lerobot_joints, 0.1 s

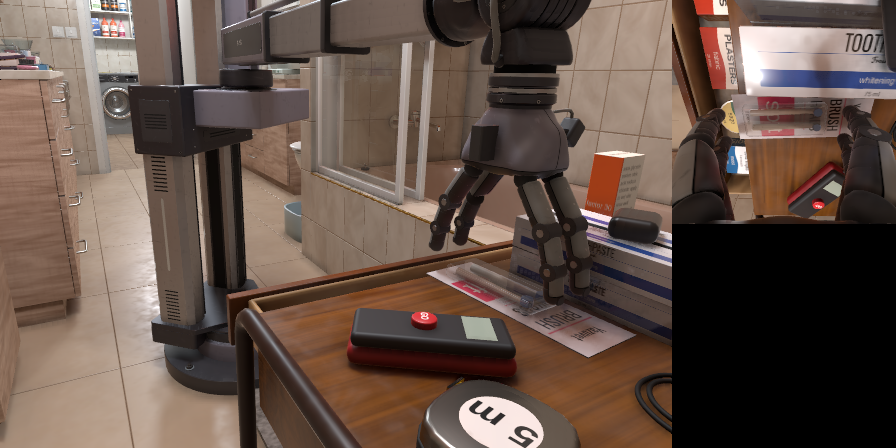R joints 48 253 236 0 -90 -6, 697 -720 671, 0 0 -100, 74 -67 0, 126, tips 18 -74 147, 18 74 147, -18 74 147, -18 -74 147. Torso joints 587. Camera 665 -1194 844, -27 91 -30, 96 29 1
{"j1.pos": 48.1, "j2.pos": 252.7, "j3.pos": 236.0, "j4.pos": 0.2, "j5.pos": -90.2, "j6.pos": -5.7, "grip.pos": 100, "thumb_x.pos": 18.4, "thumb_y.pos": -73.9, "thumb_z.pos": 146.7, "index_x.pos": 18.4, "index_y.pos": 73.7, "index_z.pos": 146.7, "middle_x.pos": -18.4, "middle_y.pos": 73.7, "middle_z.pos": 146.7, "ring_x.pos": -18.4, "ring_y.pos": -73.7, "ring_z.pos": 146.7, "t1.pos": 586.5}

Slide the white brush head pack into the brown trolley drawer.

{"j1.pos": 48.1, "j2.pos": 252.7, "j3.pos": 236.0, "j4.pos": 0.2, "j5.pos": -90.1, "j6.pos": -5.7, "grip.pos": 100, "thumb_x.pos": 18.4, "thumb_y.pos": -73.8, "thumb_z.pos": 146.7, "index_x.pos": 18.4, "index_y.pos": 73.6, "index_z.pos": 146.7, "middle_x.pos": -18.4, "middle_y.pos": 73.6, "middle_z.pos": 146.7, "ring_x.pos": -18.4, "ring_y.pos": -73.6, "ring_z.pos": 146.7, "t1.pos": 568.8}
